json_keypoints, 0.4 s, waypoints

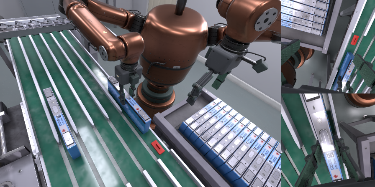R 569 -188 76, 0 0 -100, -71 71 0, 31. L 624 94 233, 0 0 -100, 71 -71 0, 138. Camera 1016 -113 577, -70 -2 -71, -15 98 11
{"right": {"points": [568.7, -187.6, 196.0, 586.8, -206.0, 76.0, 550.5, -169.7, 76.0]}, "left": {"points": [624.4, 94.2, 352.8, 680.1, 38.0, 233.0, 568.3, 149.4, 232.7]}}

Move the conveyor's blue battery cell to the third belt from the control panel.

{"right": {"points": [568.1, -186.8, 236.3, 575.1, -193.8, 116.3, 560.9, -179.7, 116.3]}, "left": {"points": [623.9, 94.5, 353.0, 679.8, 38.3, 233.2, 568.0, 149.7, 232.8]}}
